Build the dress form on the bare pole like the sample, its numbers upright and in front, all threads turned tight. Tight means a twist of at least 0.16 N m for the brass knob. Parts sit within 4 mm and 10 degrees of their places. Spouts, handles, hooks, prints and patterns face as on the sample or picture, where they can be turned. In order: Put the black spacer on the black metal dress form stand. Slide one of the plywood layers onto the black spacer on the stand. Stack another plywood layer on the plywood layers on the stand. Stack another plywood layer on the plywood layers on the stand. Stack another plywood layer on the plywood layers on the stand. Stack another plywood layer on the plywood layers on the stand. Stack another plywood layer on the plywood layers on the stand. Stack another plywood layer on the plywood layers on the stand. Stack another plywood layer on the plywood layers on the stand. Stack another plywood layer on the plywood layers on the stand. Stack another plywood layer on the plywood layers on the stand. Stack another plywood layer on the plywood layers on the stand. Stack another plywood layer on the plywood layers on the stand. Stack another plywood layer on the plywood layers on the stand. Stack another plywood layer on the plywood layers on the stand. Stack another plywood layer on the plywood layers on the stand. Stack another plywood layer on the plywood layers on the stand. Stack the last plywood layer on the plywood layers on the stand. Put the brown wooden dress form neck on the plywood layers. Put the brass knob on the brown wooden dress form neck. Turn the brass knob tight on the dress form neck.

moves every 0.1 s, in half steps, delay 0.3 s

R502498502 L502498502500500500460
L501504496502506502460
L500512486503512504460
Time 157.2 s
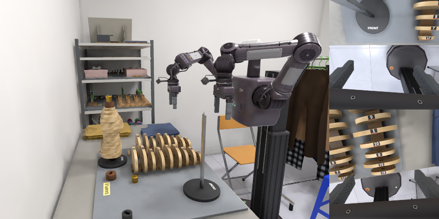C514 R509577580500600500484500599110e561501636 L559567486500600500484500599110e636495478

L496526469509526509500
L490542450512542516460
L488554436512554520473
L487558430509558521500
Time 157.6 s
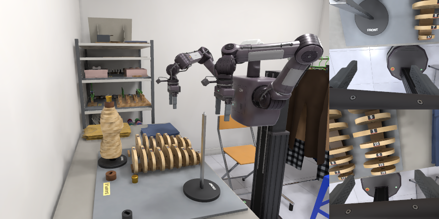C514 R509577580500600500484500599110e561501636 L559569483498600503491497600090e637497476

L487558432503558521500
L485556433495558522500
L484556435487558522500
L484556435479556521500
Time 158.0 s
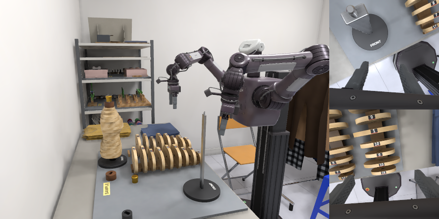C514 R509577579500600500484500599110e561501636 L556582468487598515532490594056e641507466

L482554435471554520500e493506495
L482552437465554522500e497504496
L480550439460554525500e503512492
L478550441456552526500e508518489
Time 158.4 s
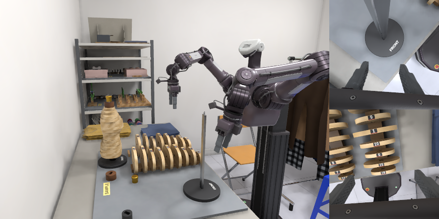C514 R509577580500600500484500599110e561501636 L552595453478597512570507571056e642512462

R504500503 L479546443454550528500e507518491
L479540445454550528500
L487532450452550524500
L492520453453550522500
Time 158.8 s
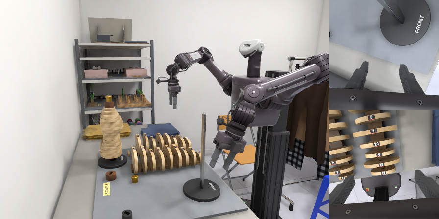C514 R509577580500600500484500599110e561501636 L547607439462592496587538532056e643515460

L501506460451550518500
L511494465450550513500
L518480470448548511500
L525470475449548507500
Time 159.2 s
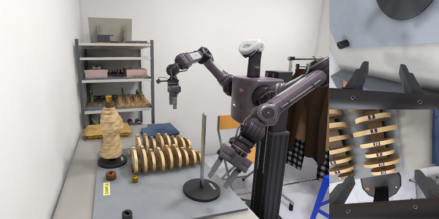C514 R509577580500600500484500599110e561501636 L544614428442580484581555481056e646517459

L535458482447548503500
L542446487445546501500e509458536
L546436490446542499500e510454544
L549432494448540497500e530466544
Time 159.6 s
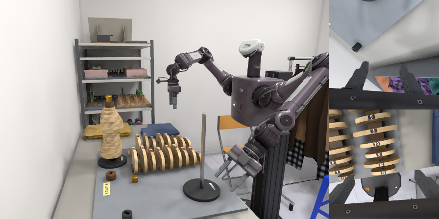C514 R509577580500600500484500599110e560501637 L548609421430568479562543434056e649513463

L543442498458532498500e546488534
L530458500470520500500e544502520
L518478500484510500500e527506508
L506492501494504499500e508504499
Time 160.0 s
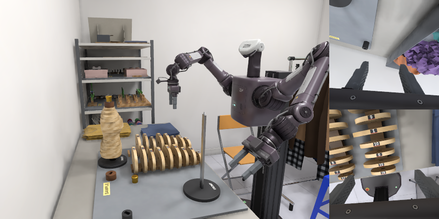C514 R509577580500600500484500599110e560501636 L558596419424560477536510407056e654504473

Le498504498
hold
hold
hold
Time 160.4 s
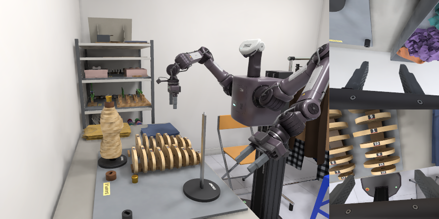C514 R509577580500600500484500599110e560501636 L561592419422558476530500404056e660504476

hold
L503496504
L503496504
L504496503
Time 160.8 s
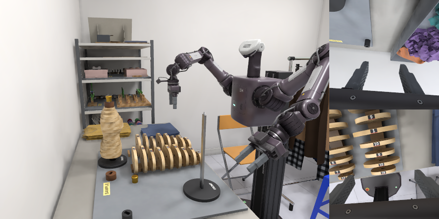C514 R509577580500600500484500599110e561501636 L561592419422558476530500405056e660504476

hold
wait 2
B505504495
B515510486
B527517475
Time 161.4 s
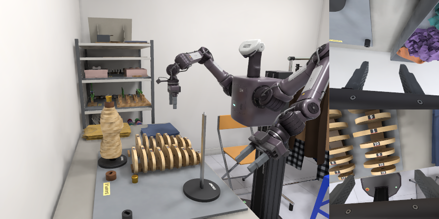C514 R509577580500600500484500599110e561501636 L562592419422558476530500405056e661504477

B537523467
B544527460
B547529457
B547529457
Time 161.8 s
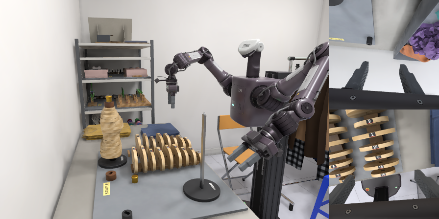C514 R505577581500600500488500599110e557502634 L551591418421557479526500403056e651504470

B544528459
B538524464
B530518472
B520512482
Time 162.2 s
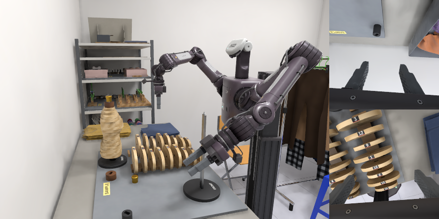C514 R485578582501600500501500600110e546502629 L510592414419558489513500401056e618504455

B508505492
hold
L510494503
hold
